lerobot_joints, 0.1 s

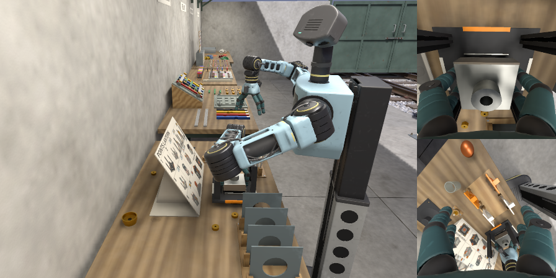R joints 124 85 -105 136 -74 101 74, 324 -289 285, 0 0 -100, -93 37 0, 112, tips 19 -66 131, 19 66 131, -19 66 131, -19 -66 131. L joints 65 25 -93 114 64 -87 105, 331 23 59, -1 -1 -100, -97 -26 1, 85, tips 19 50 131, 19 -51 131, -19 -51 131, -19 50 132. Torso joints 735. Base. Camera 145 1013 676, 27 -88 -39, -96 -29 0
{"right_j1.pos": 123.9, "right_j2.pos": 84.5, "right_j3.pos": -104.7, "right_j4.pos": 135.7, "right_j5.pos": -74.1, "right_j6.pos": 100.9, "right_j7.pos": 74.3, "right_grip.pos": 100, "right_thumb_x.pos": 18.6, "right_thumb_y.pos": -65.9, "right_thumb_z.pos": 131.1, "right_index_x.pos": 18.6, "right_index_y.pos": 65.7, "right_index_z.pos": 131.2, "right_middle_x.pos": -18.6, "right_middle_y.pos": 65.7, "right_middle_z.pos": 131.2, "right_ring_x.pos": -18.6, "right_ring_y.pos": -65.7, "right_ring_z.pos": 131.2, "left_j1.pos": 65.3, "left_j2.pos": 25.5, "left_j3.pos": -92.9, "left_j4.pos": 114.5, "left_j5.pos": 64.2, "left_j6.pos": -86.8, "left_j7.pos": 105.4, "left_grip.pos": 76, "left_thumb_x.pos": 18.6, "left_thumb_y.pos": 50.2, "left_thumb_z.pos": 131.3, "left_index_x.pos": 18.6, "left_index_y.pos": -50.5, "left_index_z.pos": 131.4, "left_middle_x.pos": -18.6, "left_middle_y.pos": -50.8, "left_middle_z.pos": 131.2, "left_ring_x.pos": -18.6, "left_ring_y.pos": 50.0, "left_ring_z.pos": 131.6, "t1.pos": 734.9, "forward.pos": 0.0, "left.pos": 0.0, "turn_left.pos": 0.0}

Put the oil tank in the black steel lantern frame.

{"right_j1.pos": 123.9, "right_j2.pos": 84.5, "right_j3.pos": -104.7, "right_j4.pos": 135.7, "right_j5.pos": -74.1, "right_j6.pos": 100.9, "right_j7.pos": 74.3, "right_grip.pos": 100, "right_thumb_x.pos": 18.6, "right_thumb_y.pos": -65.8, "right_thumb_z.pos": 131.2, "right_index_x.pos": 18.6, "right_index_y.pos": 65.7, "right_index_z.pos": 131.2, "right_middle_x.pos": -18.6, "right_middle_y.pos": 65.7, "right_middle_z.pos": 131.2, "right_ring_x.pos": -18.6, "right_ring_y.pos": -65.7, "right_ring_z.pos": 131.2, "left_j1.pos": 65.0, "left_j2.pos": 25.0, "left_j3.pos": -93.3, "left_j4.pos": 113.9, "left_j5.pos": 63.6, "left_j6.pos": -86.8, "left_j7.pos": 105.9, "left_grip.pos": 62, "left_thumb_x.pos": 18.6, "left_thumb_y.pos": 36.0, "left_thumb_z.pos": 132.2, "left_index_x.pos": 18.6, "left_index_y.pos": -27.5, "left_index_z.pos": 131.4, "left_middle_x.pos": -18.6, "left_middle_y.pos": -26.8, "left_middle_z.pos": 131.2, "left_ring_x.pos": -18.6, "left_ring_y.pos": 28.0, "left_ring_z.pos": 131.6, "t1.pos": 734.9, "forward.pos": 0.0, "left.pos": 0.0, "turn_left.pos": 0.0}
